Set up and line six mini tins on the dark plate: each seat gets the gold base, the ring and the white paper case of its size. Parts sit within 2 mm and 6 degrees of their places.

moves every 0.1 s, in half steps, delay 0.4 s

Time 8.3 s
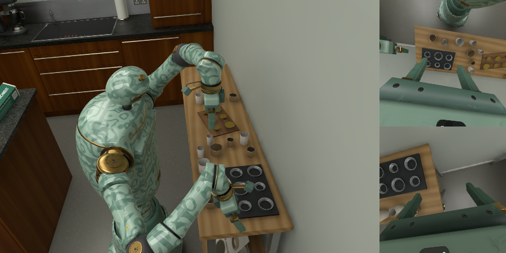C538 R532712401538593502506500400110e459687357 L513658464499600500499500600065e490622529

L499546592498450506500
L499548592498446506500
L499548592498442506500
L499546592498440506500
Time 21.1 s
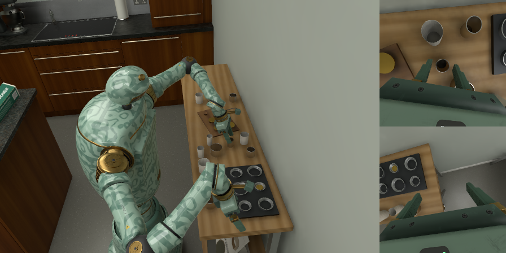C538 R532712401538593502506500400110e459687357 L543744536534593490472500404051e493671603

hold
hold
L500498500500500500460
L500498500500500500460
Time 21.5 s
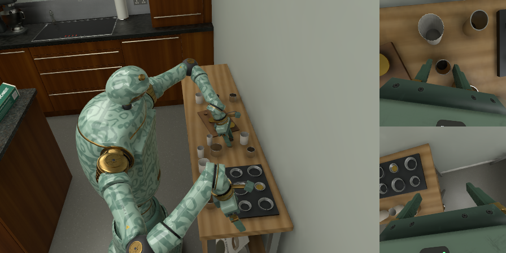C538 R532712401538593502506500400110e459687357 L543748536534593490472500404051e493673603

L498500500500500500464
L498500500
L500496500
L500482500
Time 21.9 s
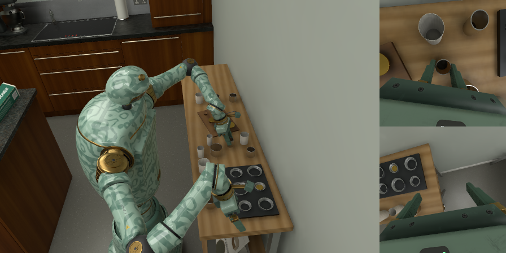C538 R532712401538593502506500400110e459687357 L543748536534593490472500404034e493673603

L500462496
L506440478500502500500e509464485
L513426455500504500500
L522440425500506500500
L527466404500506500500
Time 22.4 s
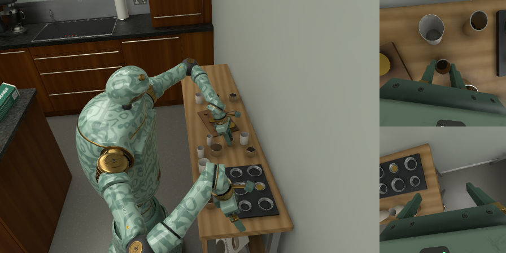C538 R532713401538593502506500400110e459687357 L543747536534593490472500404034e493673603

L530484396500506500500
L530492394500506498500
L528498392500508498500
L530500392498508498500
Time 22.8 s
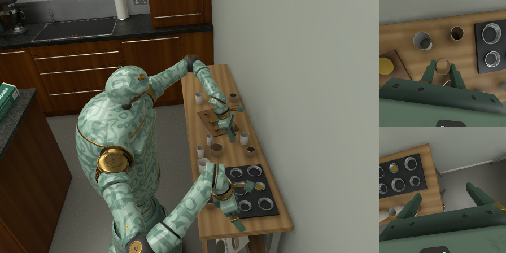C538 R532712401538593502506500400110e459687357 L545733527534593489469500405034e498665597

L530500394498508500500
L530500392498508498500e526504396
L530504394498508498500
L530510396500506498500
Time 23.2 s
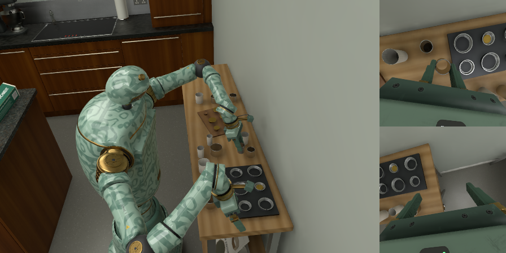C538 R532712401538593502506500400110e459687357 L552731503533594488465501406034e510664576

L527520410500506498500
L519530427498506498500
L513530457
L505526484498502498500
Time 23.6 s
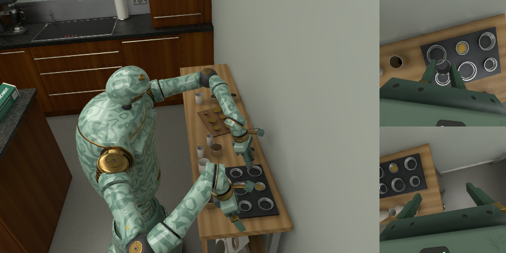C538 R532713401538593502506500400110e459687357 L558732479532594486459500409034e516665554

L502516498
hold
L500500502
hold
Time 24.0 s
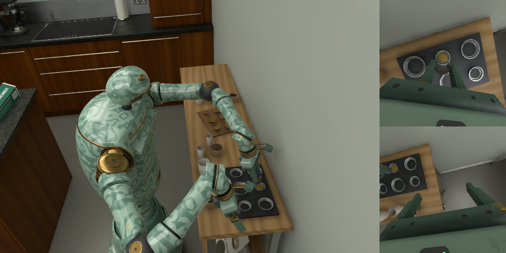C538 R532713400538593502506500400110e459687357 L563737463531594485456500410034e516672537

hold
hold
L506502496
L512506495
L512508495
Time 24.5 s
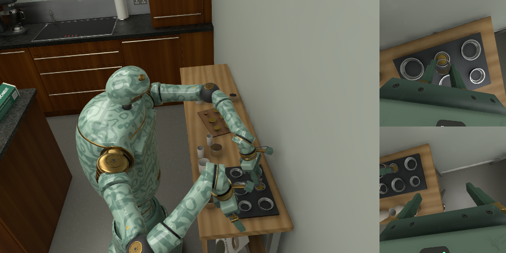C538 R532712401538593502506500400110e459687357 L563739463532593484455500410034e516673536

L510508497
L504510496
L500512498
L498510500
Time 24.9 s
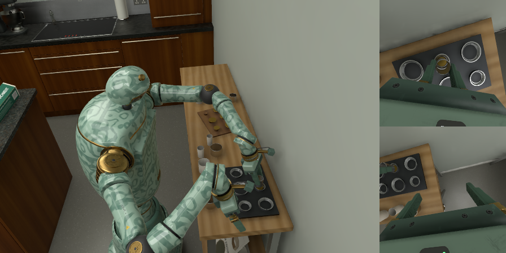C538 R532713401538593502506500400110e459687357 L565741462532594484455500410034e516674535

L498508502
hold
hold
L500498500
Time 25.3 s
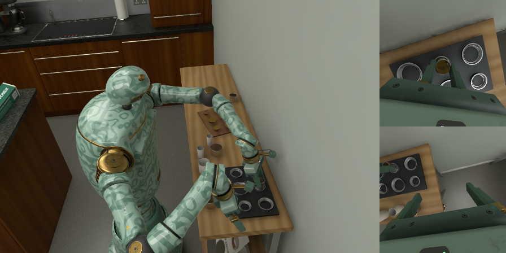C538 R532712401538593502506500400110e459687357 L566743462532593484455500410034e516676533

hold
L498498500500500500537
hold
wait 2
L500496500
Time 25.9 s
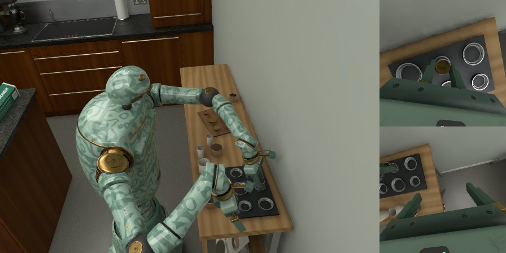C538 R532712401538593502506500400110e459687357 L566744462532593484456500410034e516677533

L500482500
L498464506
L493452536500498500500
L489448567502496502500
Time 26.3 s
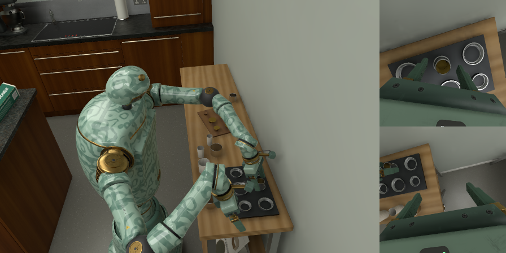C538 R532712401538593502506500400110e459687357 L566744462532593484455500410071e516677533

L485462593502494504500
L482482605502494504500
L480494611502492506500
L480498613504490506500
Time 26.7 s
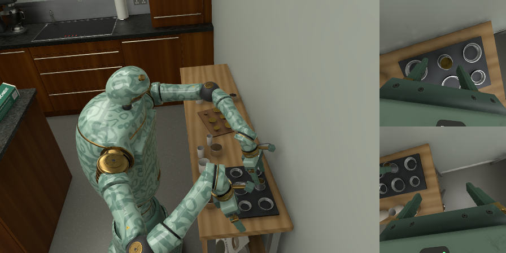C538 R532713400538593502506500400110e459687357 L565736467532593485456500410071e516672537

L480500613504490506500
L480500611504490506500
L480500611503490508500
L480500613503488508500
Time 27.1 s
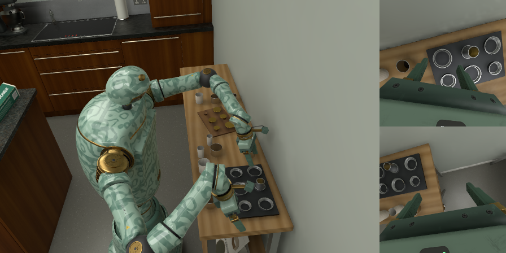C538 R532712401538593502506500400110e459687357 L561732490530594487461500408071e515666558

L480502613502488506500
L480502613502490506500
L480500613504490506500
L480500611503488508500
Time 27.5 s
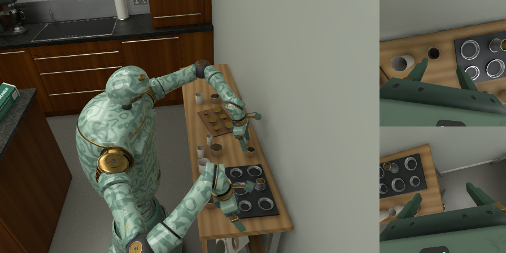C538 R532712401538593502506500400110e459687357 L558732514527596491469500405071e509664578

L482500611501490508500e443500560
L482504611502490506500
L480512609502490504500
L480524605502492506500
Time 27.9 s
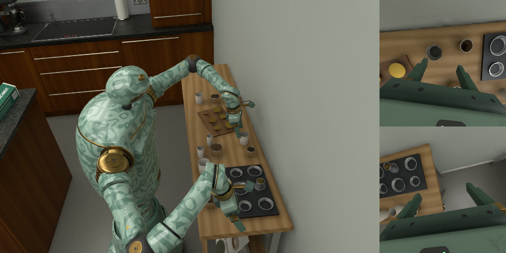C538 R532712401538593502506500400110e459687357 L553732538524597494476500403071e499665596

L486538585502492506500
L489550561502492504500
L494544534502494502500
L497530512
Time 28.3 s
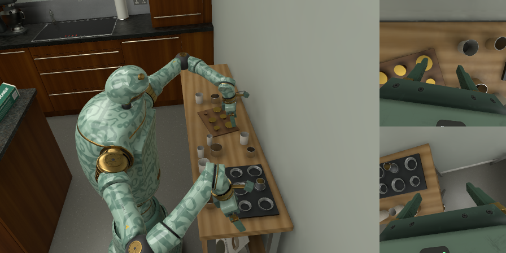C538 R532712401538593502506500400110e458687357 L550734562520598496483499401071e486667609

L500514502
L498504500
hold
hold
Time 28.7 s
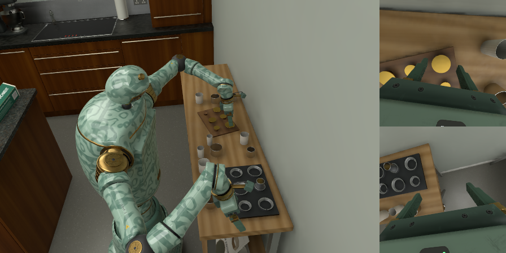C538 R532712401538593502506500400110e458687357 L548743574517598497488499401071e480672614

L496506502
L494514502
L496518502
L496520502
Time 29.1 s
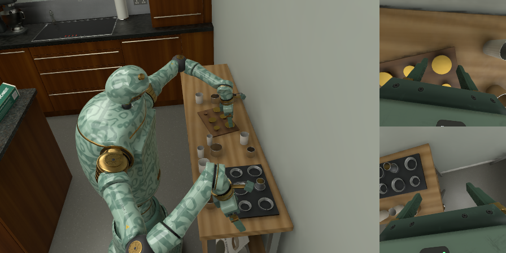C538 R532712401538593502506500400110e458687357 L548745574517598498488500401071e480672614

L498514500
L500508500
hold
L498500500
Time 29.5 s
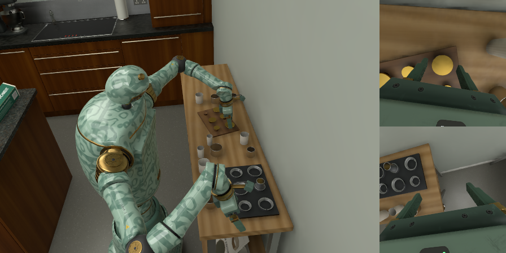C538 R532712401538593502506500400110e458687357 L547748574517598498488500401071e480673614

hold
hold
L500498500500500500460
L500498500500500500460
L498500500500500500460
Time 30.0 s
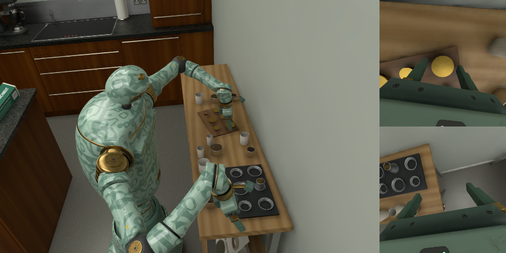C538 R532712401538593502506500400110e458687357 L547750574517598498488500401071e480674614

L498500500500500500490
L500496500500500500490
L500482500500500500490
L498466494
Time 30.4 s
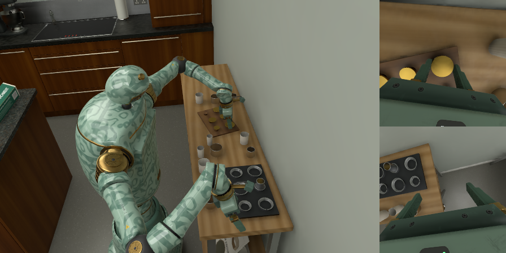C538 R532712401538593502506500400110e458687357 L547750574517598498488500401053e480674614

L499454466500502500500
L497448436500506500500e523472484
L496458413502508500500e540468469
L495476401502508502500
L496490395500508500500
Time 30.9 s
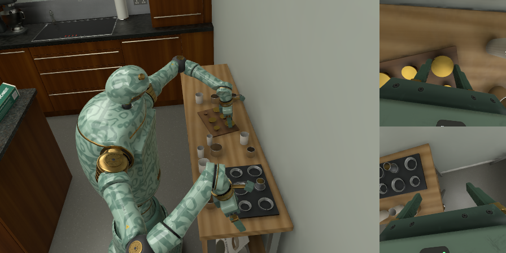C538 R532712401538593502506500400110e458687357 L547746574518598498488500401053e479673614

L496498395498508500500
L496498395498510500500
L494498393498510500500
L494500395498510500500
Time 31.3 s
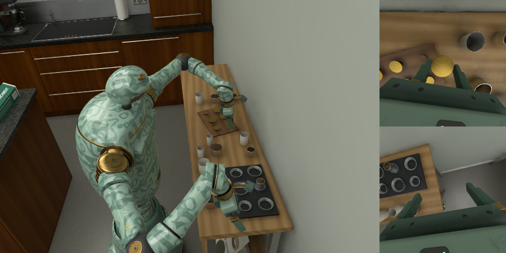C538 R532712401538593502506500400110e459687357 L546737556517599498483501401053e488667608

L496500395500510500500e550494425
L496498395500510500500e546492419
L496498395498512500500e540496417
L496498393498512500500
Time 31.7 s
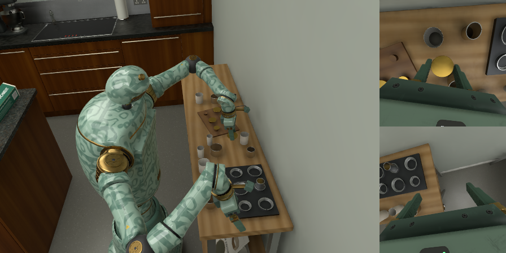C538 R532712401538593502506500400110e459687357 L545737532517599496477500403053e500666595

L496500395498510498500
L496498395498510498500
L496498395500510498500
L496498395500508500500
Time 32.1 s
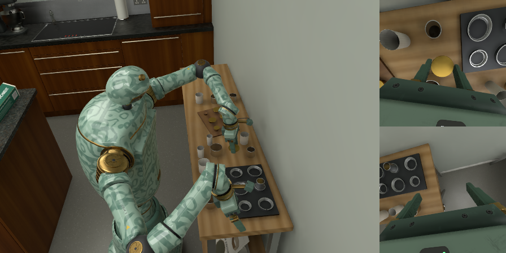C538 R532712401538593502506500400110e459687357 L544737509516599495469500405053e510665577

L496498397498508500500
L497500408498508498500
L498500424498506498500
L500500450498506498500
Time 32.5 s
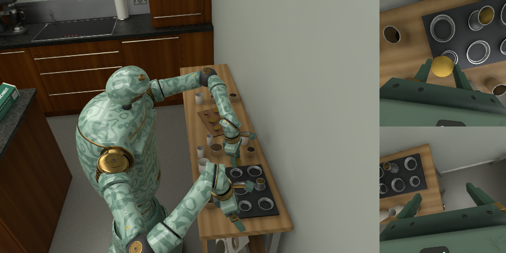C538 R532712401538593502506500400110e459687357 L543737486516599494462501408053e516666556

L500502474
L501502490
hold
hold
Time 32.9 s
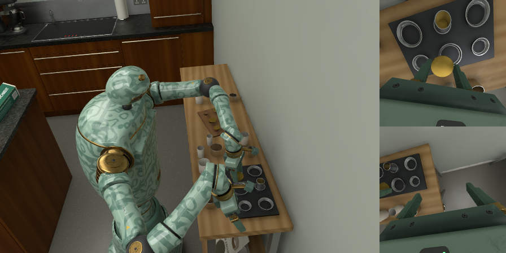C538 R532712401538593502506500400110e459687357 L542737465515599493457500410053e516668538

hold
L506508498
L512518495
L513528493
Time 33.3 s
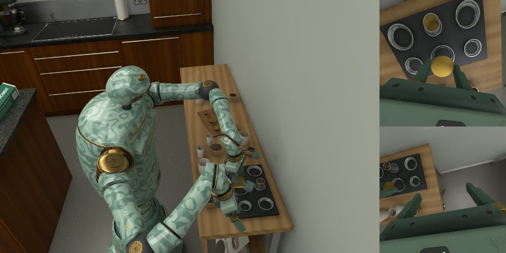C538 R532712401538593502506500400110e459687357 L542738461516598492455500411053e515669534

L510532495
L504530498
L502524498
L500518500
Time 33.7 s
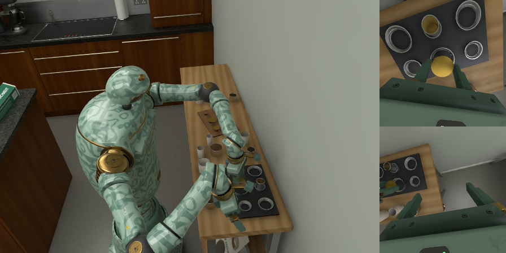C538 R532712401538593502506500400110e459687357 L544741461515598492455500411053e515670533

L498510500
L498504502
hold
hold
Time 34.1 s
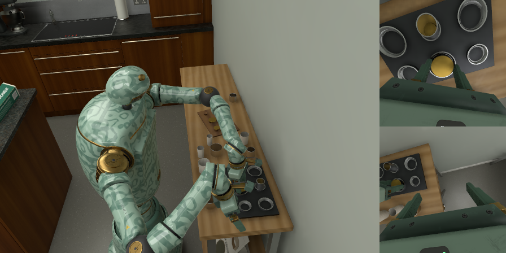C538 R532712401538593502506500400110e459687357 L545747460516598492455500411053e515675531

L500498500
L500498500500500500511
hold
hold
hold
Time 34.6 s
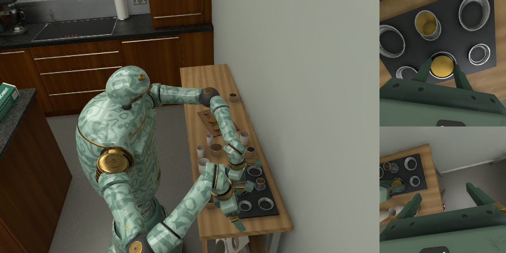C538 R532712401538593502506500400110e459687357 L545748460516598492455500411053e515676531

L500496502
L498482504
L497466512500498498500
L493456542498496496500
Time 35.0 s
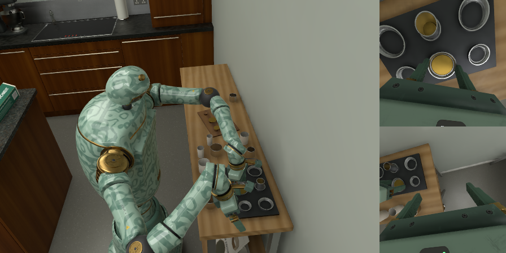C538 R532712401538593502506500400110e459687357 L545748460516598492455500411064e515676531

L487454573496496496500
L483466595496494496500
L482480605498492496500
L480492609498492496500
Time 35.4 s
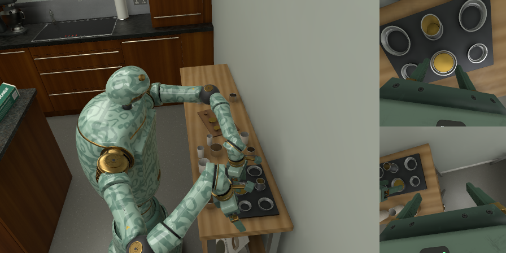C538 R532713400538593502506500400110e459687357 L545743462517598492456501410064e516673533

L480498611498492494500
L480500611498492494500
L480500611498492494500
L480500611499490492500
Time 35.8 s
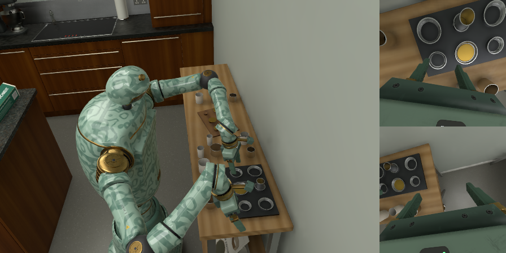C538 R532712401538593502506500400110e459687357 L541737483522597490461500408064e516666554

L480500609499490492500
L480502609499490492500e434504599
L482500609499490492500e425506595
L482500609499490492500e415514590
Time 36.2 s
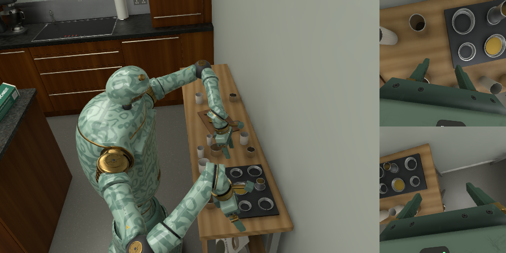C538 R532712401538593502506500400110e459687357 L537737507528595490466500406064e510665578

L480500611499490492500e401524589
L480500611499490492500e394530578
L482500611499492492500e383538570
L482500609499492492500
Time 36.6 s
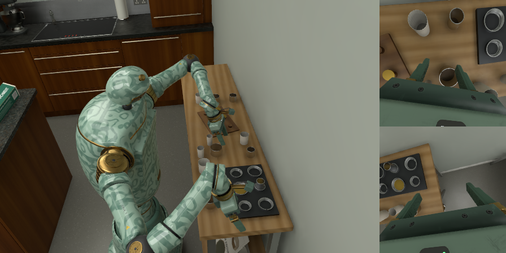C538 R532712401538593502506500400110e459687357 L534737531535593490473500404064e495666600

L480502609501492492500
L482504609500492494500
L484508607500492494500
L485518595500492494500e401544505
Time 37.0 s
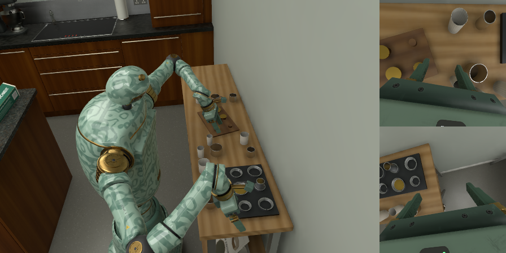C538 R532712401538593502506500400110e459687357 L530737555542590491480499402064e472673618

L486524577500494494500
L492526548500496496500
L495524520500496498500
L498514504
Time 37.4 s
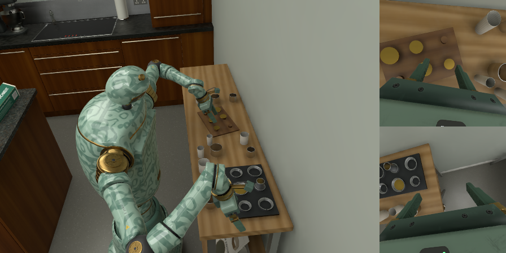C538 R532712401538593502506500400110e459687357 L527738576546588493485500401064e445683625

hold
hold
L496506504500500500497
L493514508
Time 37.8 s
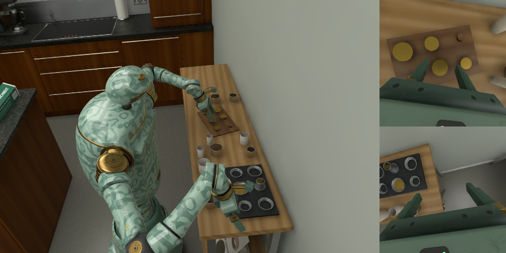C538 R532712401538593502506500400110e459687357 L524744587549587494488500401064e434688625

L496518506
L498518502e502492502
L498514500e504488502
L500508500e504490502
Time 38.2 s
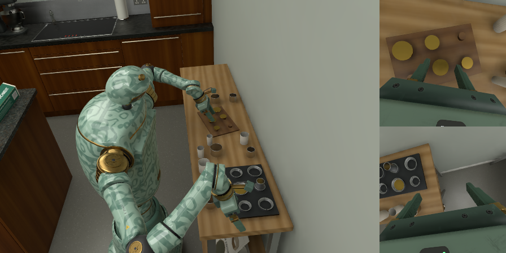C538 R532712401538593502506500400110e459687357 L524745587549587494489500401061e434688625

hold
hold
hold
L498498500500500500460
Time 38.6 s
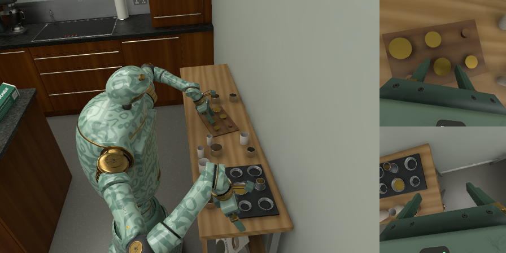C538 R532712401538593502506500400110e459687357 L524748588549587494489500401061e434687625

L498498500500500500460
L500500500500500500460
L500500500500500500490
L500496500500500500490
L498482500500500500490
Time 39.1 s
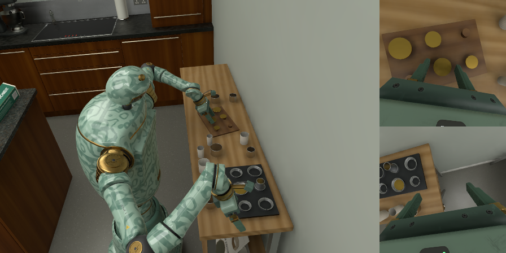C538 R532712401538593502506500400110e459687357 L524749588549587494488500401049e434686625

L500464494500502498500
L508448469500506500500
L517440439500508500500
L524454416500510500500
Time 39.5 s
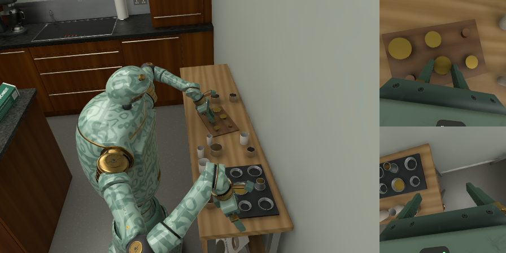C538 R532712401538593502506500400110e459687357 L524748588549587494488500401042e434686625

L529472402500510500500
L530488396500512500500
L530496396500514500500
L528498394500514500500e617462463
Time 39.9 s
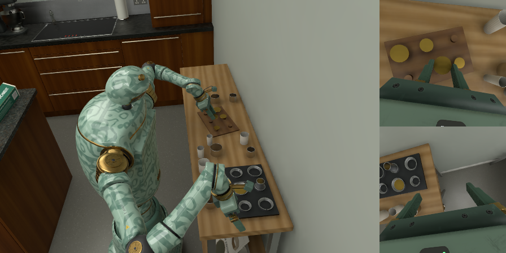C538 R532712401538593502506500400110e459687357 L525738581549587492485500401042e438684625

L530500394500514500500
L530500394498516500500
L528500394498516500500
L530498396498516498500
